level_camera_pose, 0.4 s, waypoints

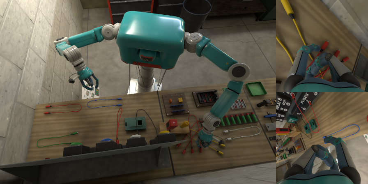R -254 751 373, 35 79 -50, -22 59 78, 0, tips 0 22 80, 15 0 123, 0 -7 98, -15 0 123. L 424 972 66, -3 80 -60, -4 -60 -80, 0, tips 0 -22 80, 16 0 123, 0 8 98, -15 0 123. Base. Camera 1860, 1 91 42, 100 -1 0
R436688343535579450478559578000t500500500i500500500m500500500r500500500 L606743267497580440496440420000t500500500i500500500m500500500r500500500 B500500500

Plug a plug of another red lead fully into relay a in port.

Rt500501505m500490489r501500500 L605744264497580440496440420000t500498505i499500499m500509489
